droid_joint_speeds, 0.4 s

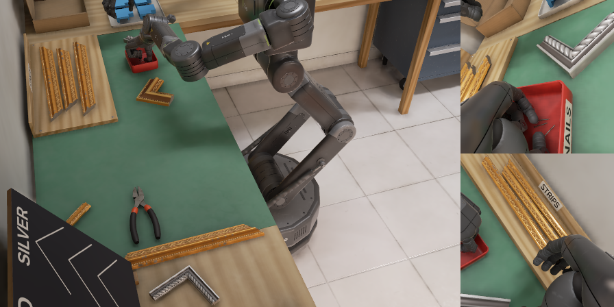R joints 78 81 -77 107 89 -54 0, 455 -376 142, 0 0 -100, 90 43 0, 60, tips 15 9 124, 21 84 126, 4 84 125, -13 85 121, -28 87 109. L joints 71 -6 -92 77 48 -54 38, 420 -224 8, 0 -1 -100, -58 81 -1, 5, tips 17 -32 106, 18 -60 108, 7 -44 71, -10 -41 62, -22 -40 56. Torso joints 317. Base. Camera 604 1477 1109, -22 -70 -69, -95 30 0

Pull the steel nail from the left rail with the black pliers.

[0.00, 0.00, 0.00, 0.00, 0.00, 0.00, 0.00, 0.38, 0.000, 0.000, 0.000, 0.000, 0.000, 0.000, 0.000, 0.000, 0.000, 0.000, 0.000, 0.000, 0.000, 0.000, 0.000, 0.02, 0.01, 0.02, 0.02, 0.02, -0.03, 0.00, 0.92, 0.000, 0.000, 0.000, 0.000, 0.000, 0.000, 0.000, 0.000, 0.004, 0.000, 0.000, 0.004, -0.001, 0.000, 0.004, 0.000, 0.000, 0.000, 0.000]
